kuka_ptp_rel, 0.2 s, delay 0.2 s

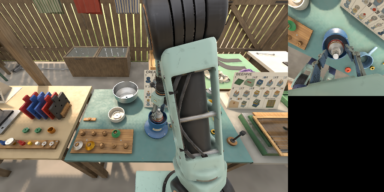R joints -34 26 -31 124 22 36 -60, 420 47 172, 0 0 -100, 73 -68 0, 70. Torso joints 421. Base. Camera 0 135 765, 69 0 -73, 0 -100 0

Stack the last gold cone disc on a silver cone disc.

PTP_REL {A1 -5.10, A2 -5.07, A3 -2.94, A4 -1.18, A5 -5.05, A6 5.30, A7 6.37}
SET_torso({t1 -1.1})
